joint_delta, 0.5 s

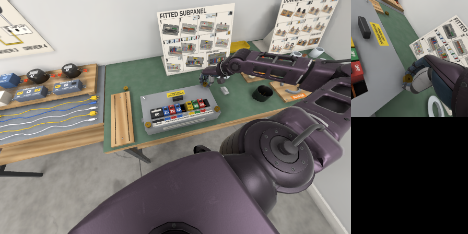R joints 92 96 -108 115 78 -38 8, 402 -379 930, 0 0 -100, 97 26 0, 18, tips 11 24 104, 18 53 105, 3 54 106, -11 47 103, -23 49 92. Torso joints 677. Base. Camera 106 -36 1379, 41 -23 -88, -50 -87 0

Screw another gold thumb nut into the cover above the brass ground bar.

R500501500500500500499486t501501500i500500500m500499499l500500500 B500500500
